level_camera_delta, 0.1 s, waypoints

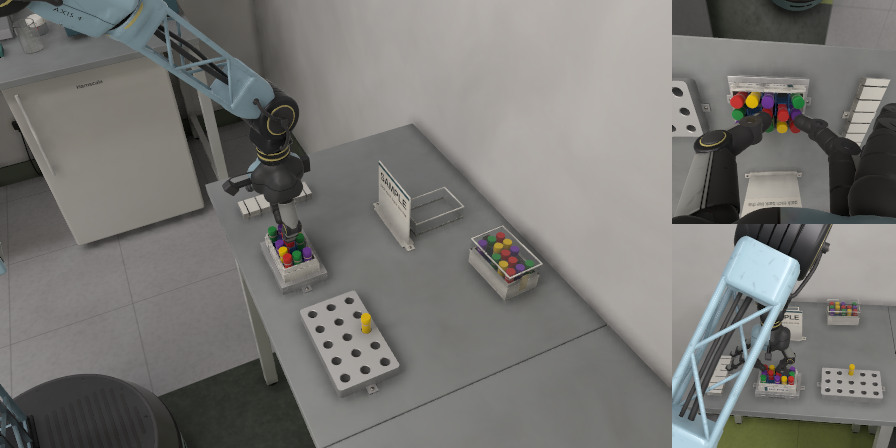R -149 811 874, -2 100 5, -39 -6 92, 30, tips 0 -29 176, 30 123 158, 0 24 178, -30 123 159. Base. Camera 910, -4 68 73, 100 5 0

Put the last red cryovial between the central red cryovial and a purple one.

R500500500500501500501t500500499i500501499m500501500r500502498
